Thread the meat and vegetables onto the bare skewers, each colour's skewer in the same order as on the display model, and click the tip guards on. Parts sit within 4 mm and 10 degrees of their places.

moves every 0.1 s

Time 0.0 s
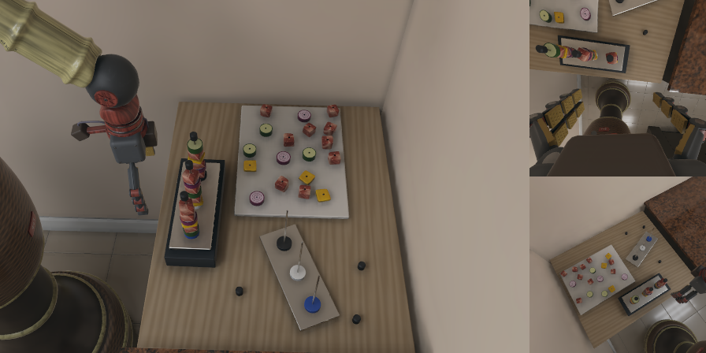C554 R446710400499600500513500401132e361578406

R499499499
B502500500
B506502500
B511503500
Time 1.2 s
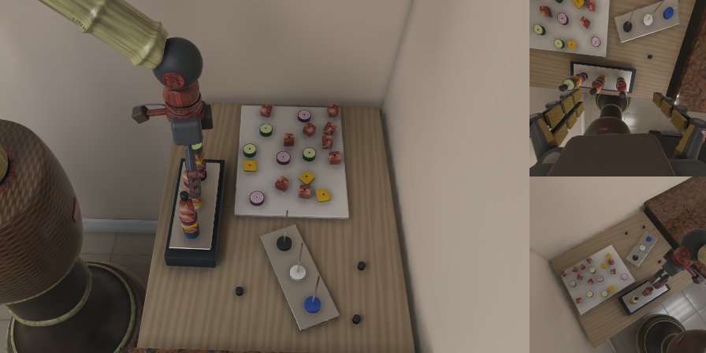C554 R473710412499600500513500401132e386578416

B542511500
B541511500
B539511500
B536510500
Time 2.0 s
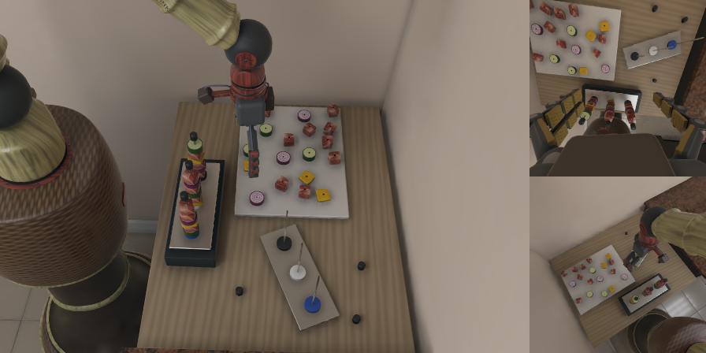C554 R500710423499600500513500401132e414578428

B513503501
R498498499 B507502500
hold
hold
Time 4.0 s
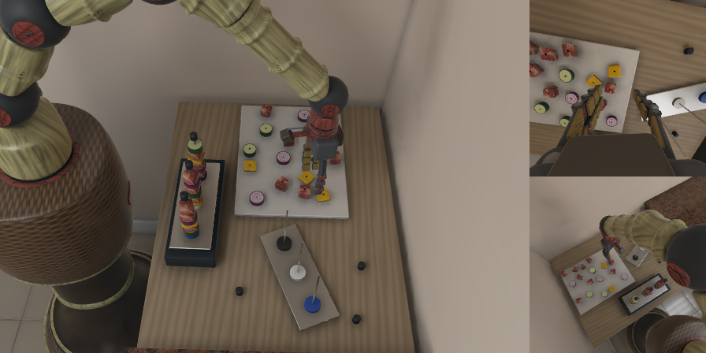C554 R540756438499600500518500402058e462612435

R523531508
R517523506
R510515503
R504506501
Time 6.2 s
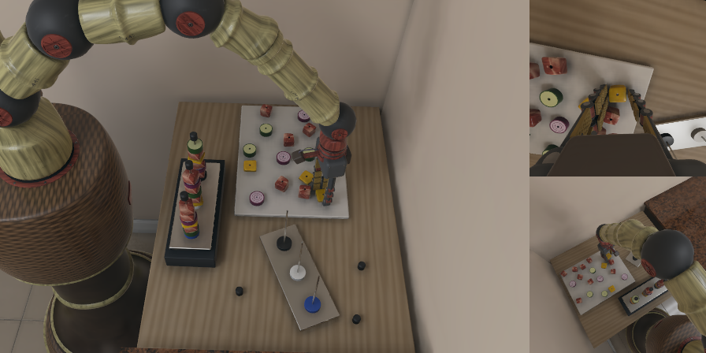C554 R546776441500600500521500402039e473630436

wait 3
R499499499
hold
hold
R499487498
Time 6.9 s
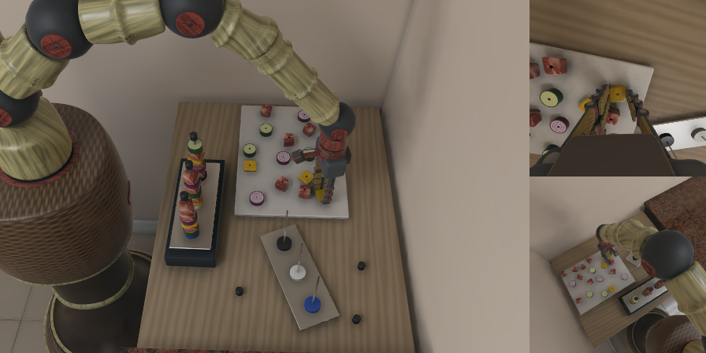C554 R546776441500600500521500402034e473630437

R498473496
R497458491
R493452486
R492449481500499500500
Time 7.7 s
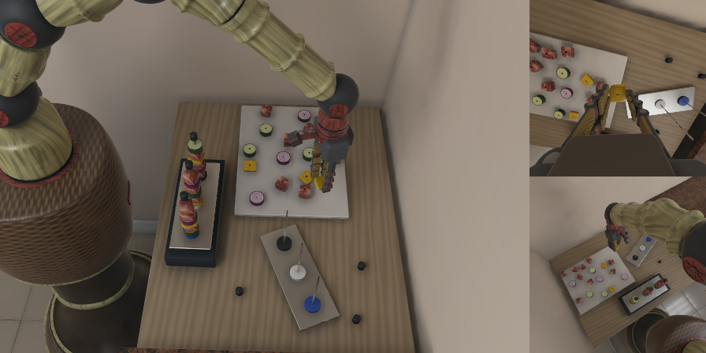C554 R542742427500600500525500403034e458607429

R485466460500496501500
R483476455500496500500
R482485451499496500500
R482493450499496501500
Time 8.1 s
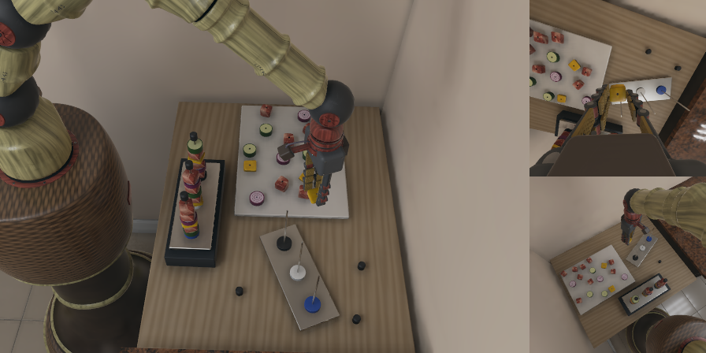C554 R535732409500600501531501405033e451600421

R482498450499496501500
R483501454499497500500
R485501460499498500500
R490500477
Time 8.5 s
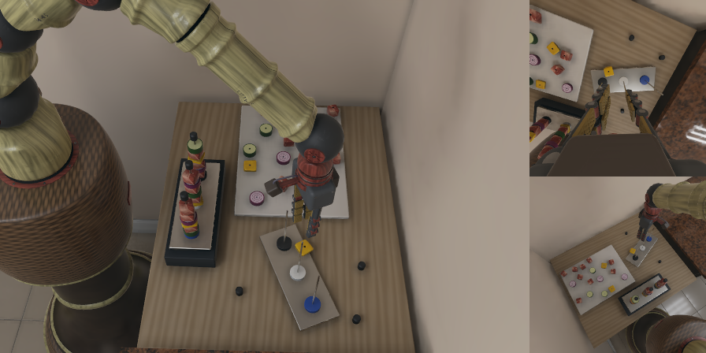C554 R529732390500600501535501406032e447599412

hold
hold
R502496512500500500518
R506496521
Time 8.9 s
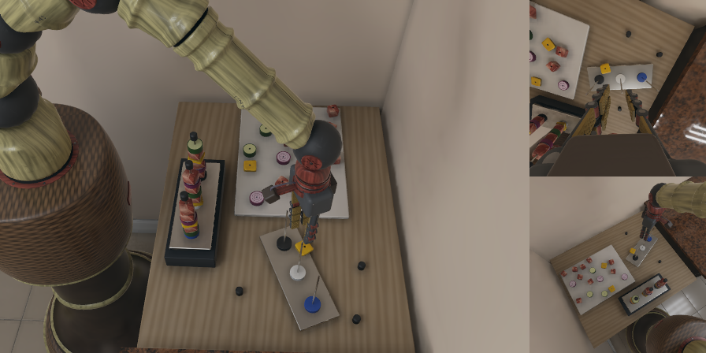C554 R528732389500600501535501406032e447599412

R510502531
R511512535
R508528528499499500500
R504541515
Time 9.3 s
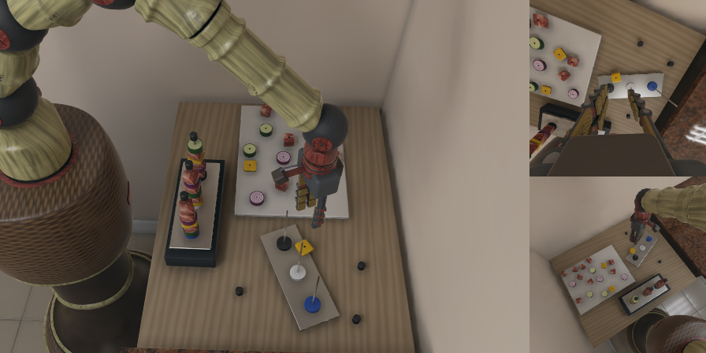C554 R533738401499600500536500407045e452602417

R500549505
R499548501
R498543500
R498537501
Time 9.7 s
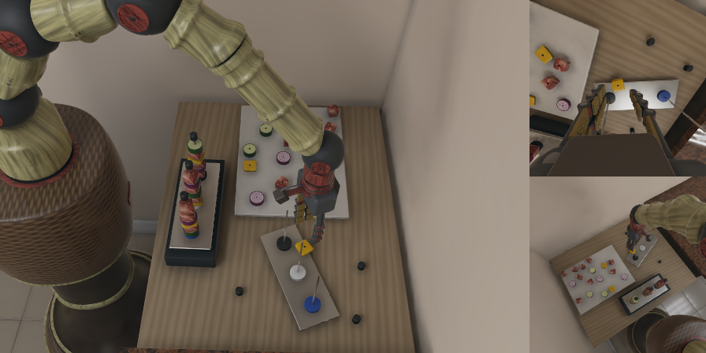C554 R533758403499600500536500407050e461613416

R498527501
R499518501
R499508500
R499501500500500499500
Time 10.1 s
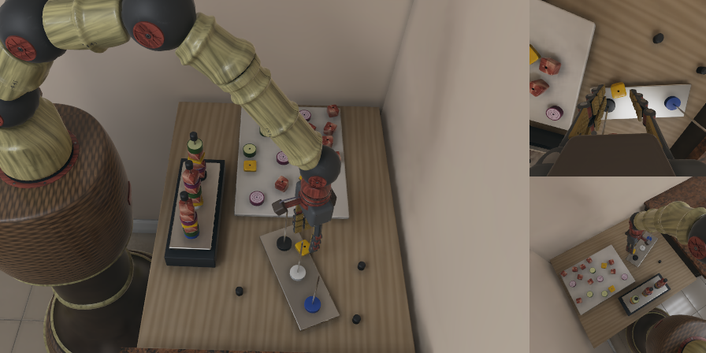C554 R533767403499600500536500407050e464619416

hold
hold
hold
hold
R499498501
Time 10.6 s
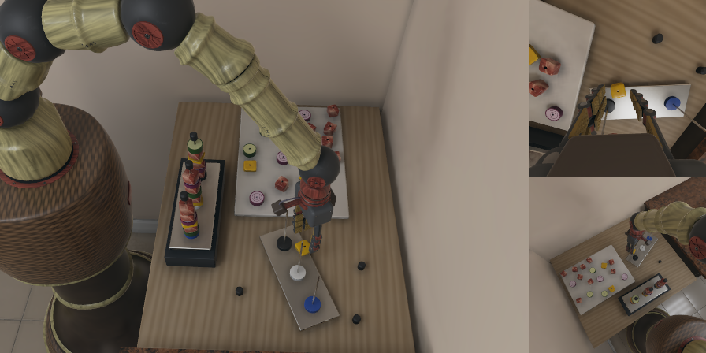C554 R533767403500600500536500407050e464619415

R498498502
hold
hold
hold
R500505500
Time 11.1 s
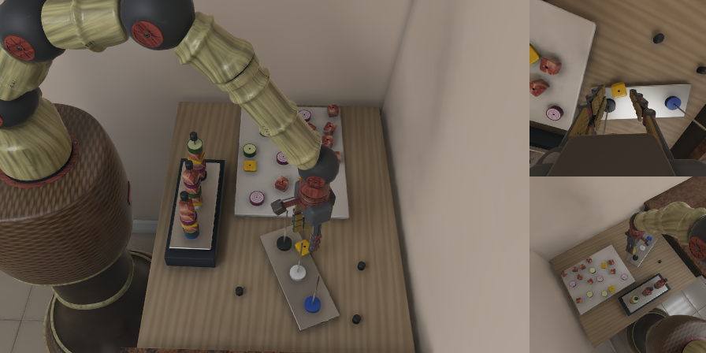C554 R533767403500600500536500407050e464618416

R501512499
R500517499
R500516500
R499513500
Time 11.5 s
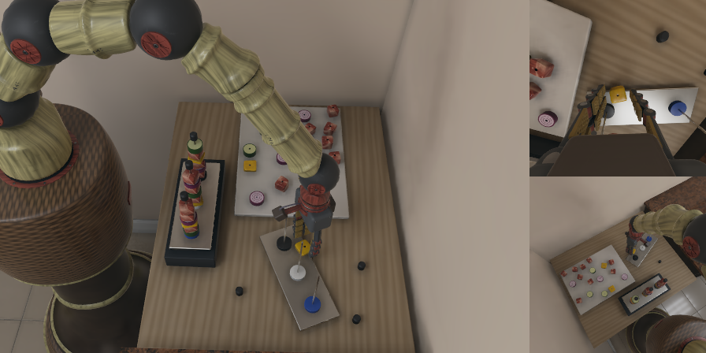C554 R534774403500600500536500407050e467623415

R498509501500500500482
R498505501
R499502501
hold
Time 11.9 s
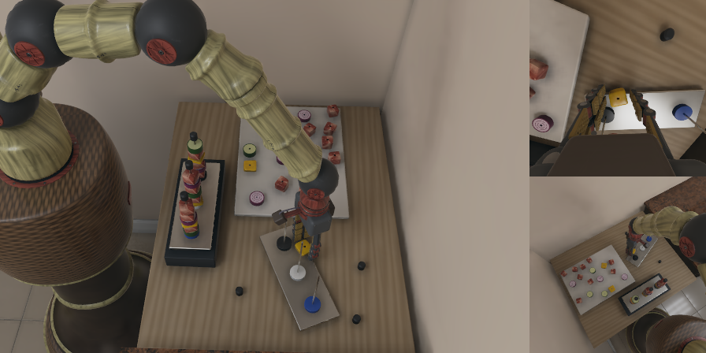C554 R534777403500600500536500407050e468626415

hold
hold
R499499500
hold
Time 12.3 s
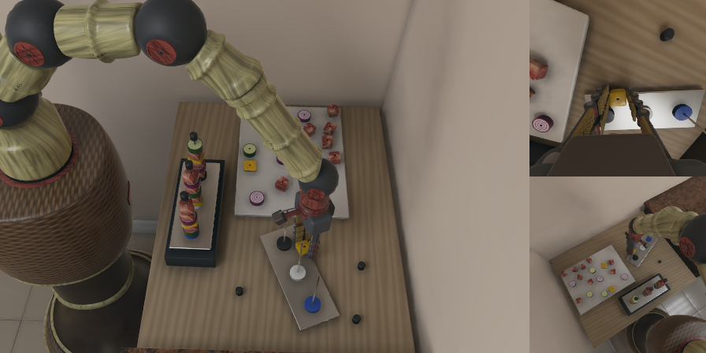C554 R534777403500600500536500407035e468626415

hold
R498486500
R498470500
R499453499500500499500
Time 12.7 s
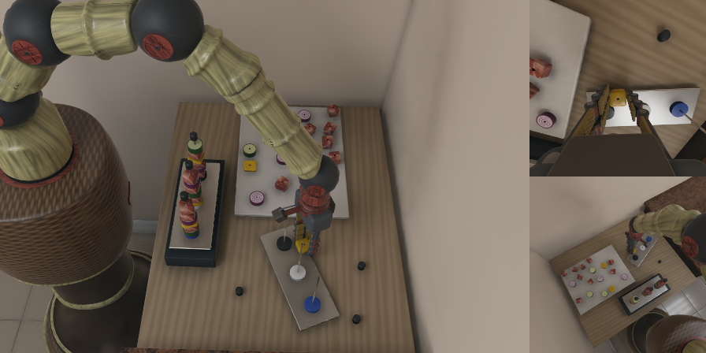C554 R534772402500600500536500407034e466622415

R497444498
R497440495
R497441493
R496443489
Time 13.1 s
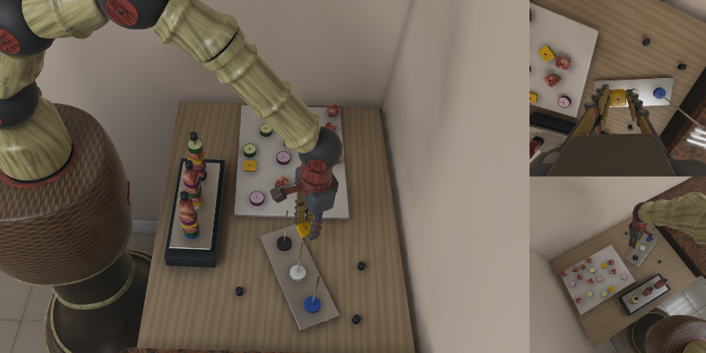C554 R533752401501600500536500407034e456607416

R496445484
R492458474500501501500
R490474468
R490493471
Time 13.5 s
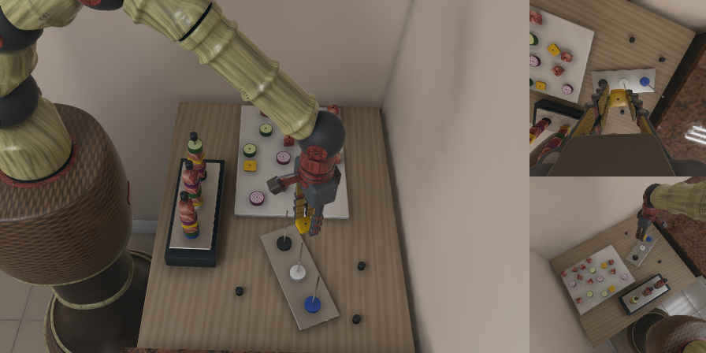C554 R530732391500600500536500407034e448599413

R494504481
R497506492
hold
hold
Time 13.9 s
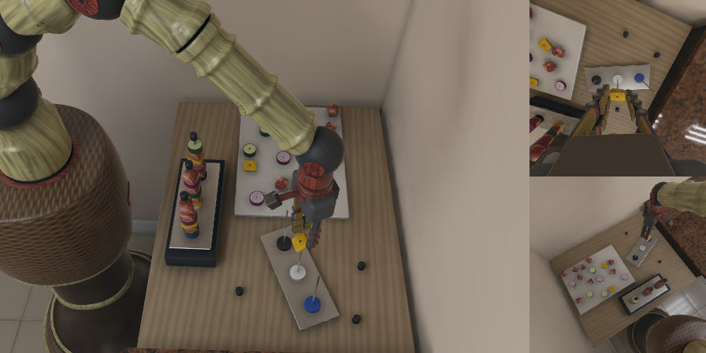C554 R529733386500600500536500407032e448600410

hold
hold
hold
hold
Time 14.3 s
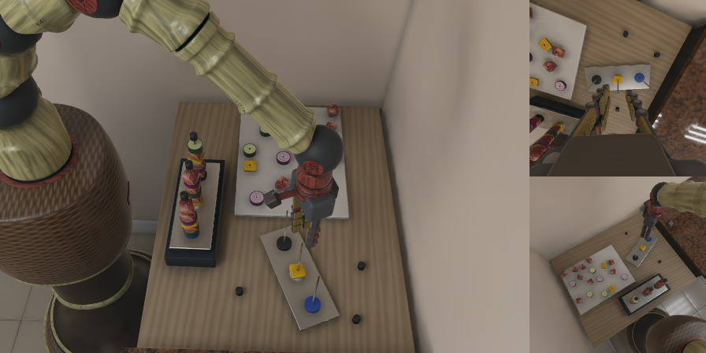C554 R529733386500600500536500407032e448600410

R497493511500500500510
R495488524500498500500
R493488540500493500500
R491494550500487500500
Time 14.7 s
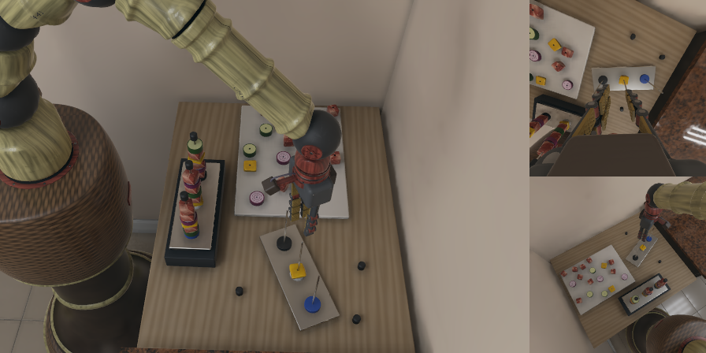C554 R528730394500600500539500408032e445597415

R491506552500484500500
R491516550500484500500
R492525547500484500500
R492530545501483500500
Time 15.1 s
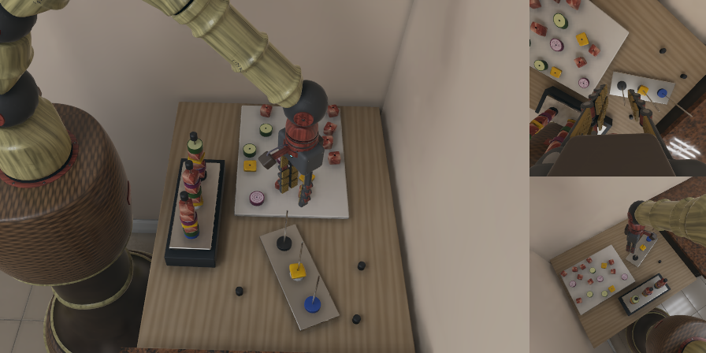C554 R524736415500600499559499420042e446597424

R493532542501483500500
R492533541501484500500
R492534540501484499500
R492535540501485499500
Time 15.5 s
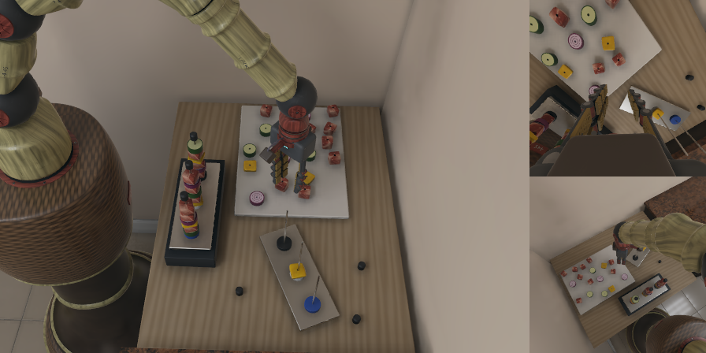C554 R522751433500600500577500436042e451603432

R493532537501490499500
R494529532
R496522522
R497515513
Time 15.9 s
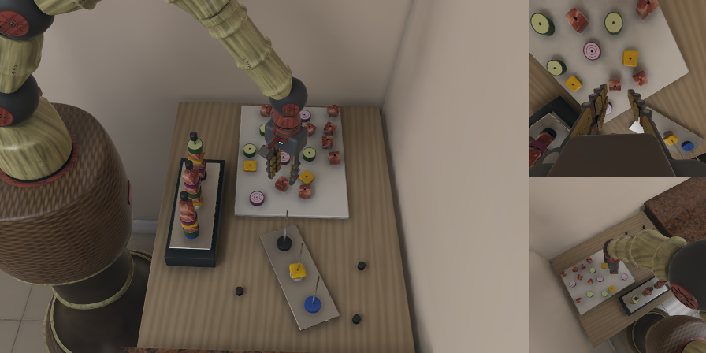C554 R519764447500600500582500443042e456610440

R498506506
hold
R499498499500500500500
hold
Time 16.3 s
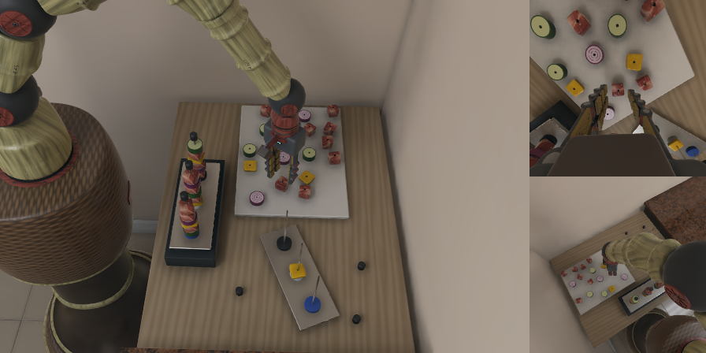C554 R519766448500600500582500443042e457611441

R500499499
hold
hold
R499498498
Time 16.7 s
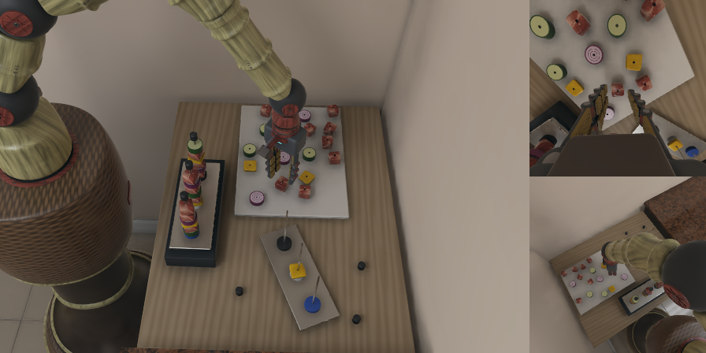C554 R519766448500600500582500443042e457611441

R499498497
hold
R499499498
hold
hold
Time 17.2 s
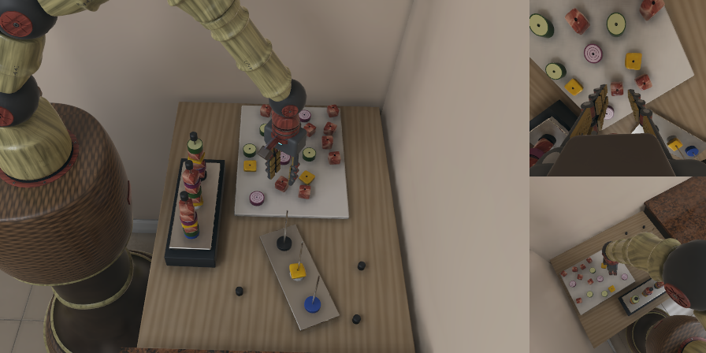C554 R519766448500600500582500443042e457611441

R499509500500499500496
R499518501500498500500
R498522500
R500517499
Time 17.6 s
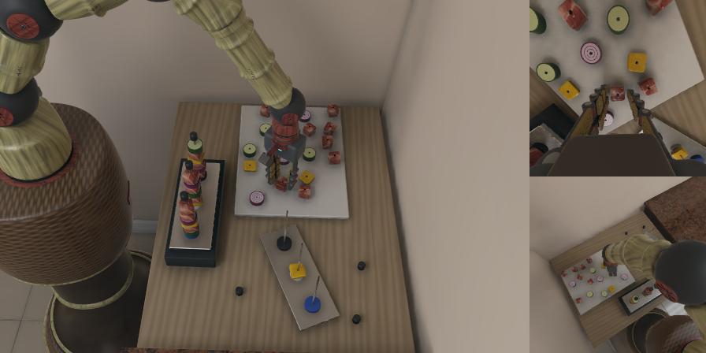C554 R519774448499600500583500445038e460616441

R499510499501500500488
R499503499
hold
hold
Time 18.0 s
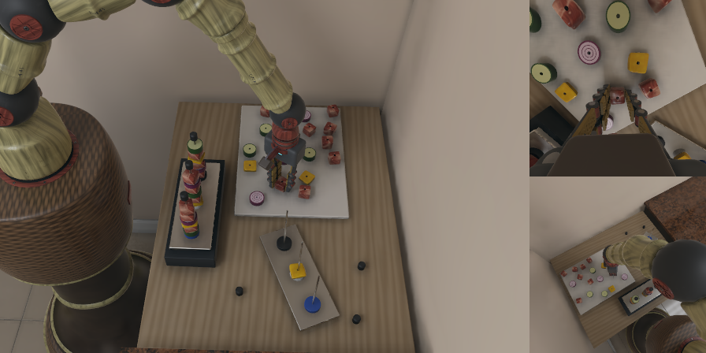C554 R519776448499600500583501445030e462618441

hold
hold
R499486499
R499476499
R500479499
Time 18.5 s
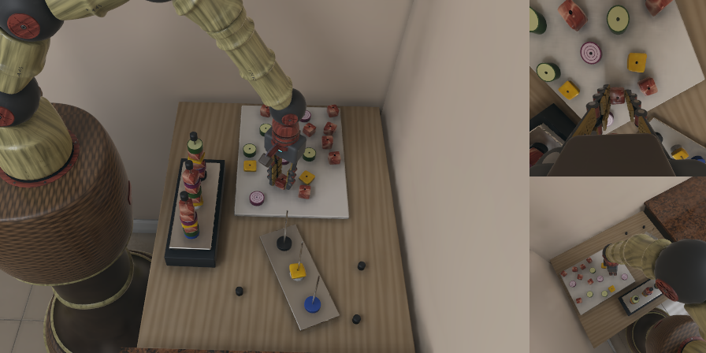C554 R519771448500600500583501445029e460615441

hold
R499499499
hold
hold
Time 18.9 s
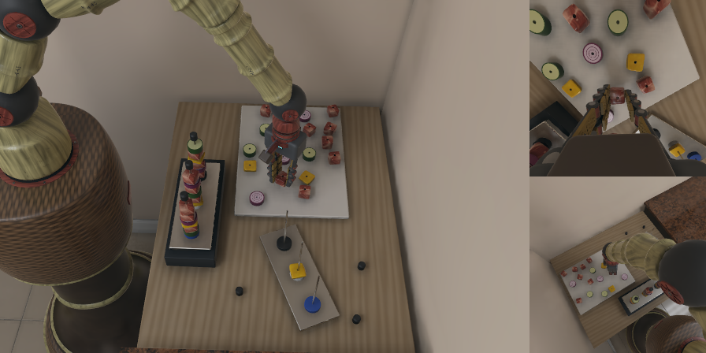C554 R519769448499600500583501445029e459614441

hold
hold
R498497500
hold
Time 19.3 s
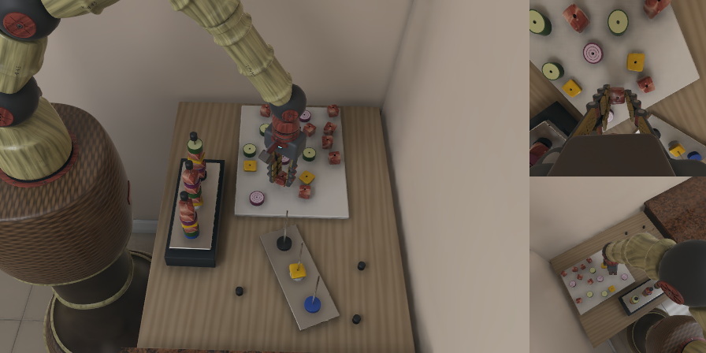C554 R519769448499600500583501445029e459613441

hold
R499499499
hold
R499492497
R500481494
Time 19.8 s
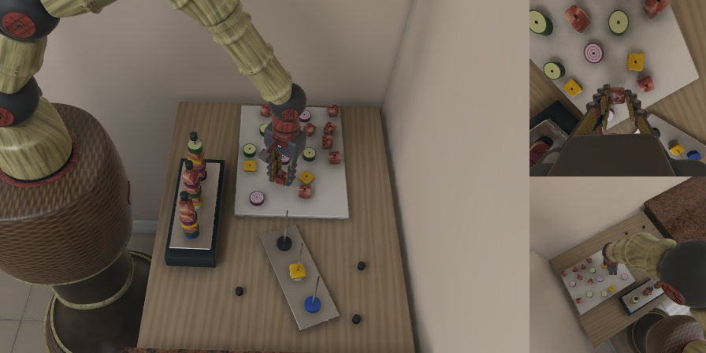C554 R519768448499600500583501445029e458613441

R501468488
R501459481500502500500
R502453476500506500500
R502452473500511500500
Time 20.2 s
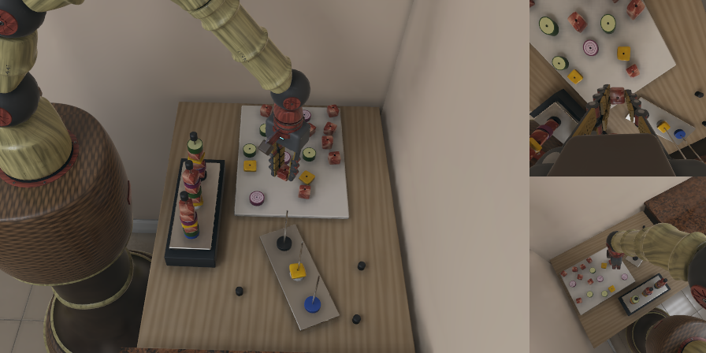C554 R520751440500600501580500440029e451603436

R502453471500515500500
R503455468500516500500
R505460464499516501500
R505468458499516501500
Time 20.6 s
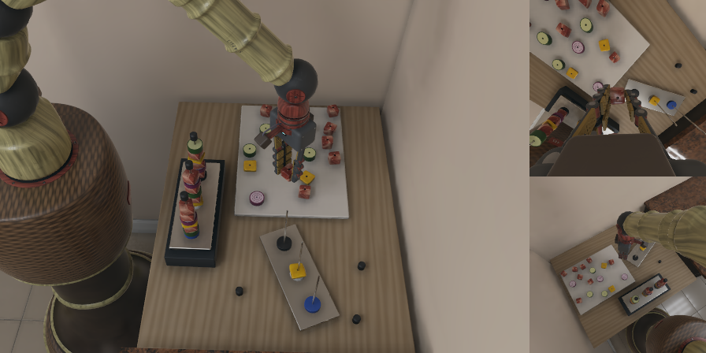C554 R522734426500600500564500423029e443595430

R506478453500516500500
R506488449500515500500
R506496447499515500500
R505501447499516500500
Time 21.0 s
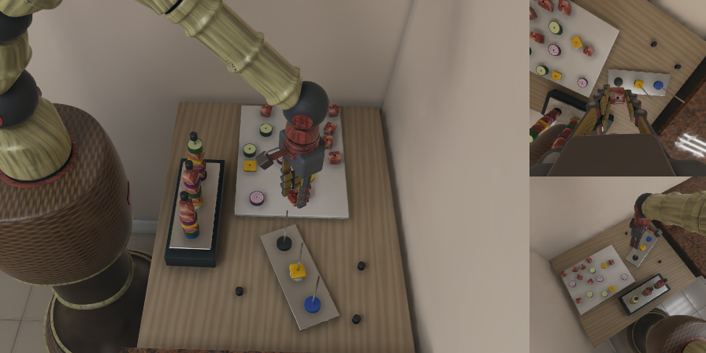C554 R525730405500600500546500411029e442594421

R505504450499513500500
R505505454499508500500
R503505464499504500500
R502504475
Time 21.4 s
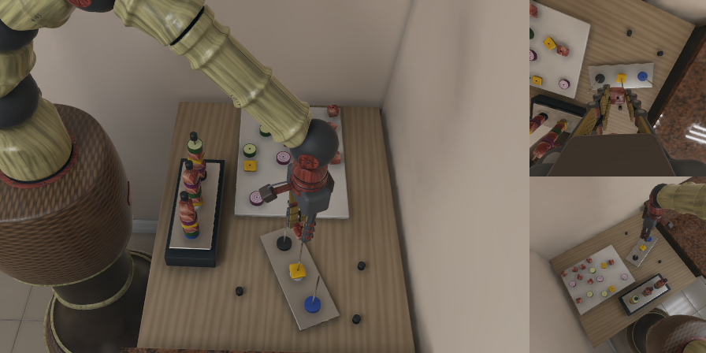C554 R527732387500600501535501406029e446598412

R500502487
R500500496
hold
hold
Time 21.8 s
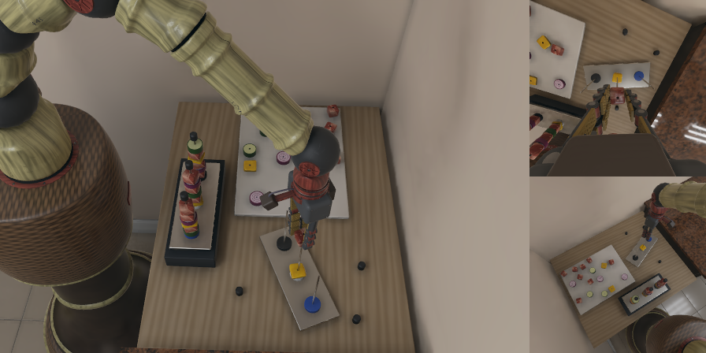C554 R527733385500600500535500407029e447600410

hold
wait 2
R498498502
hold
hold
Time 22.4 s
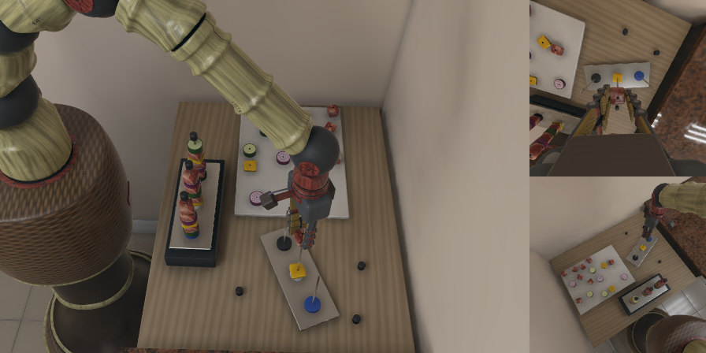C554 R527733385500600500535500407029e447599410

hold
R499499501
R499501501
R499504501
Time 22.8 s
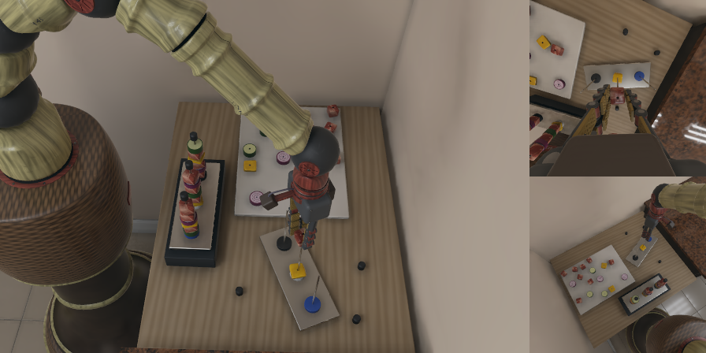C554 R527734385500600500535500407029e447600410

R499508501
R499512501
R499516501
R499526501
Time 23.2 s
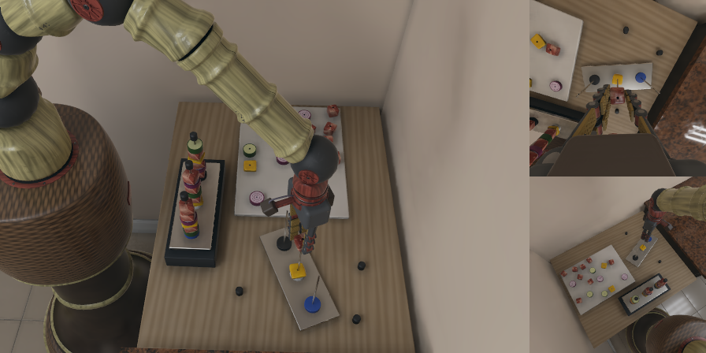C554 R527740385500600500535500407029e449602409

R498536501
R498542501
R499541500
R498540500
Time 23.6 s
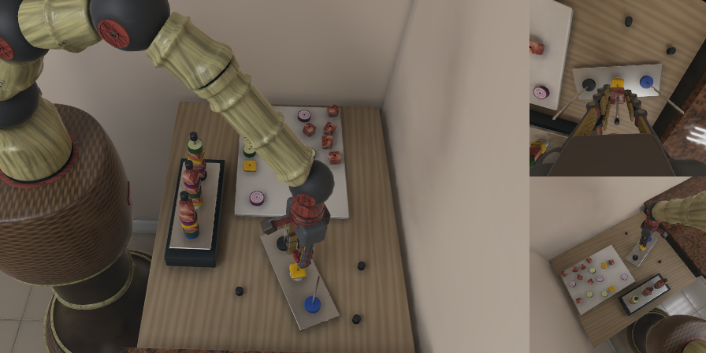C554 R527758385499600500536500407029e456612407

R498537501
R498529501
R499520501500500499511
R499508501
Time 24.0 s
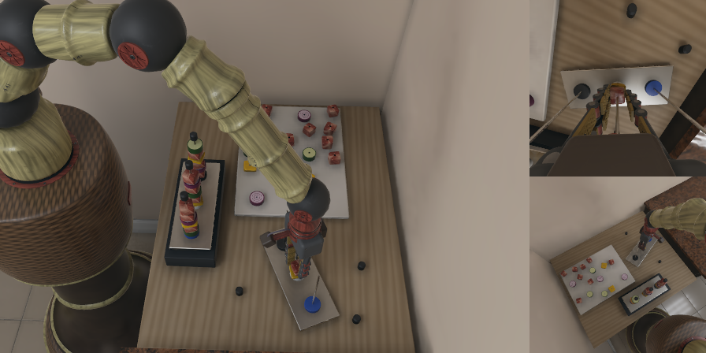C554 R527770385500600500535500407029e461620405

R498502501
hold
hold
hold
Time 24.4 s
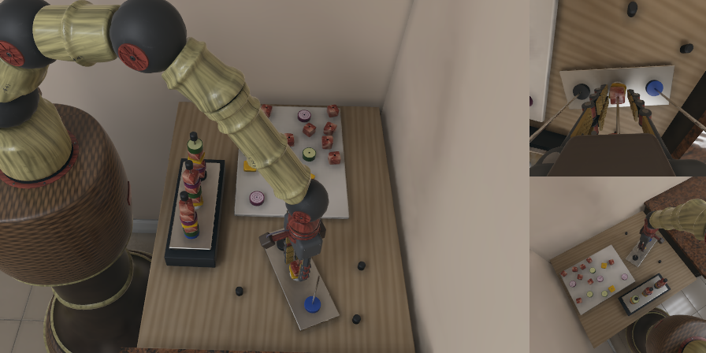C554 R527771385500600500535500407041e462620405

hold
hold
R499485501
R499470501
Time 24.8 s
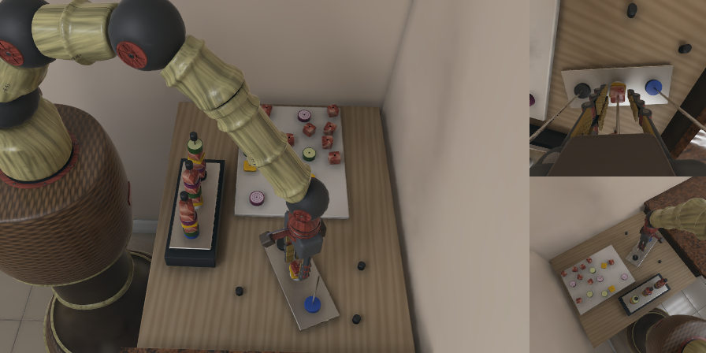C554 R527767385500600500536500407041e461619405

R499454501
R498447501
R498443501
R499443502500500501509
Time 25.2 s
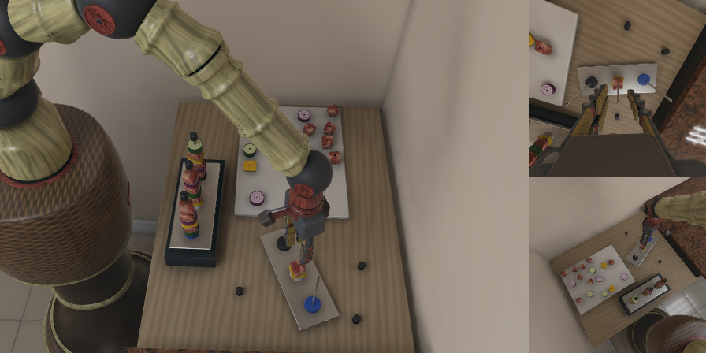C554 R527746385501600500536499407040e453607408

R500444506
R501450514
R503471530500501500500
R505494546501502500500
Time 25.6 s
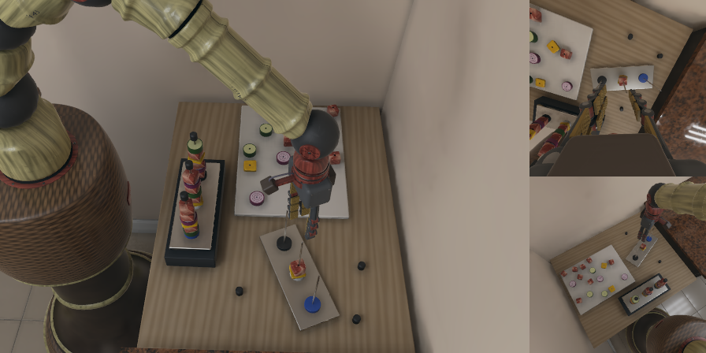C554 R528730393501600500535499406049e445597413

R506512554501503501500
R506518554500503501500
R505521552500502500500
R505520551501502499500
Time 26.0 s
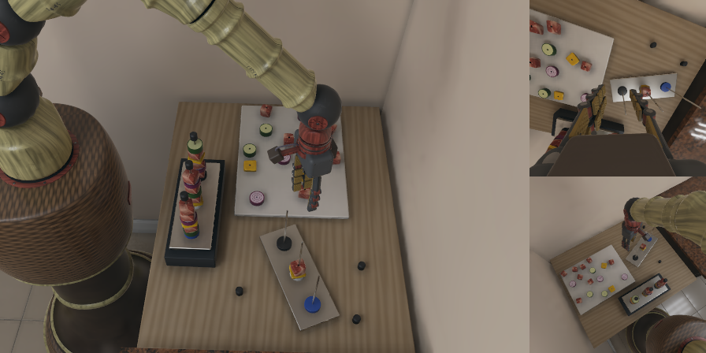C554 R531738416500600499531499405050e450600423

R505520551501502499500
R505520551501502500500
R505521551501503500500
R506522551
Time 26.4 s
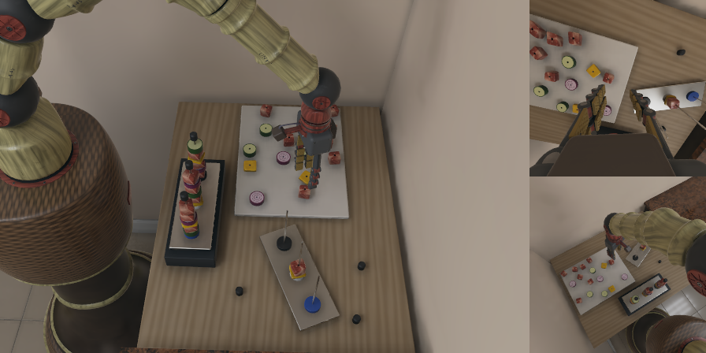C554 R534748437500600500527500404050e455606433

R506522551501502499500
R506521550501503499500
R505521550
R505521549501502500500
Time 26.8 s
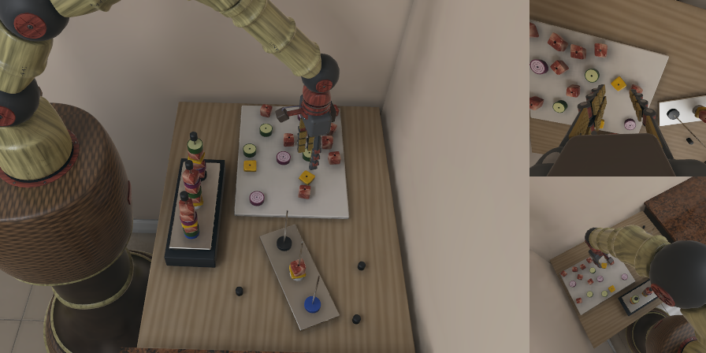C554 R537757459500600499524500403050e461613444

R505520545
R505518539
R503515528
R501511518
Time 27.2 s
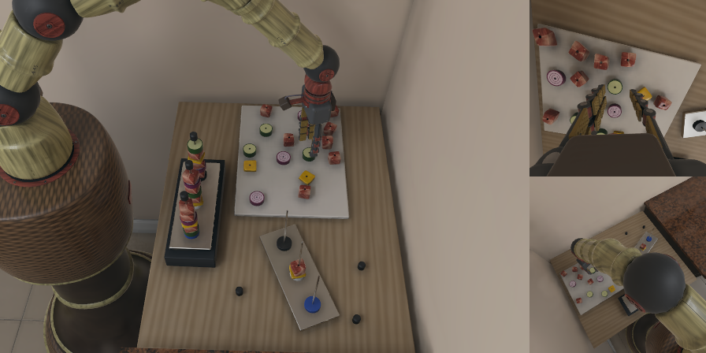C554 R539765474499600499524500403050e465621454

R500505507
hold
hold
hold
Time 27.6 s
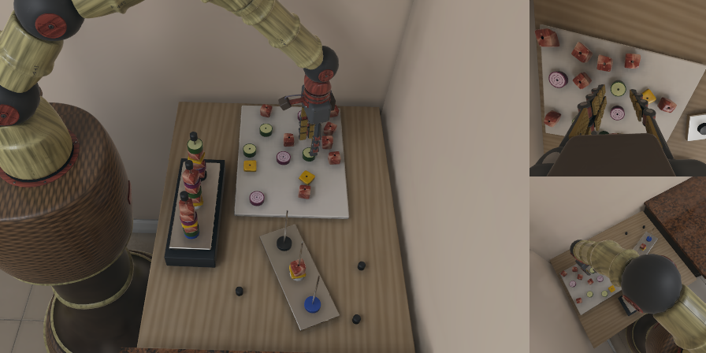C554 R539766475500600500524500403050e465623455

hold
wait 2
R500498498
hold
R499498498
